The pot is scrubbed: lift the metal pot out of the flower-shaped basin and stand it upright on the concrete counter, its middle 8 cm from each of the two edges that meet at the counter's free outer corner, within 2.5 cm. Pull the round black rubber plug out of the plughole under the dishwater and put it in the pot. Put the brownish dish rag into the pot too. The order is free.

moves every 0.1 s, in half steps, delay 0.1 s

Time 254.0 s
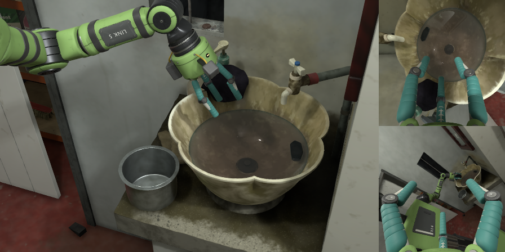C542 R457573300537507593587532463102e402630250 L509668455550585482442516420058e414640467

L526572490511512509500
L532588490512516510488
L536602488514518511500
L537608487514518511495e556508476
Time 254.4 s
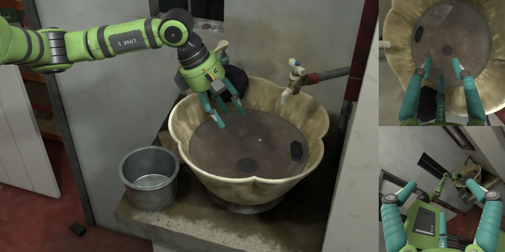C542 R457573300537507593587532463102e402630250 L513678453545588483437518425044e419640467

L536608488514516511500e558516468
L533604488512514510500e556520461
L527596489510510510500e549522460
L523586491506506508497e543520460
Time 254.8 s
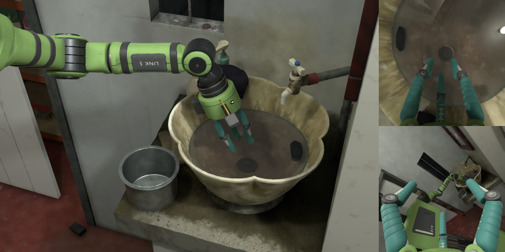C542 R457573300537507593587532462102e401630250 L520696451537592486428518433039e429642462

L516574493e533520463
L512562495503502503500
L508548496
L505536497502500501500
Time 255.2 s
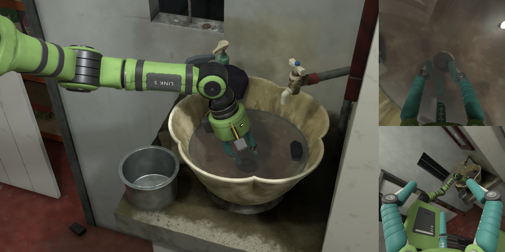C542 R457573300537507593587532462102e401630250 L523710450533594488426517435036e435645456

L501528498
L501520498
L500512500
hold
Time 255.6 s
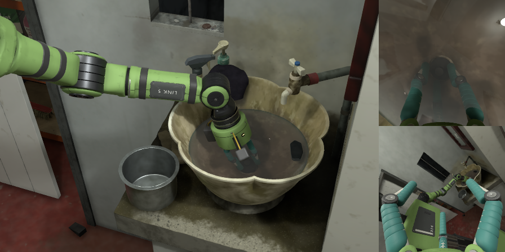C542 R457573300537507593587532463102e401630250 L524716449532594488425517436036e437646453

hold
L500500500500500500464
hold
hold
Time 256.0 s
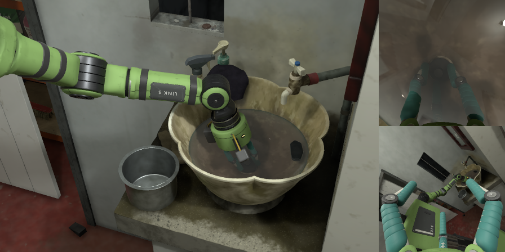C542 R457573300537507593587532463102e401630250 L524716449532594488425517436036e437646453

hold
hold
hold
hold
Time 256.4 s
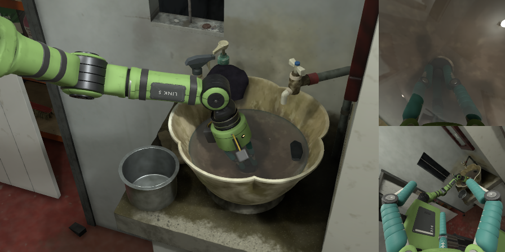C542 R457573300537507593587532463102e401630250 L523716449532594488425517436015e437646453

hold
L502502501
hold
hold
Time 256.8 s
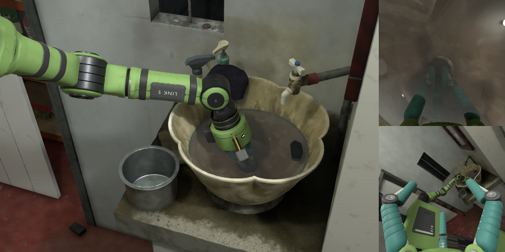C542 R457573300537507593587532463102e401630250 L523716449532594488425517436013e437646453

L502498501
L502492501
L502484501
L502476501
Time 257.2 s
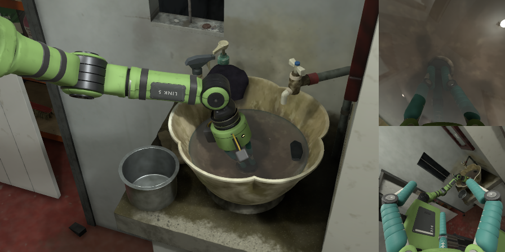C542 R457573300537507593587532463102e401630250 L523716449532594488425517436013e437646453

L499464502
L494454501
L490438502
L489424504e483480530
